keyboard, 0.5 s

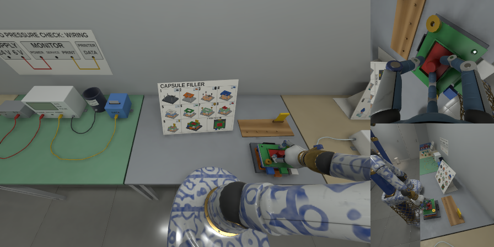R 453 646 278, 4 86 50, -6 51 -86, 37, tips 0 -26 146, 23 14 146, -22 14 147. Base. Head 0 55. Camera 751, 0 82 57, 100 0 0

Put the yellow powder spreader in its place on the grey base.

> r17
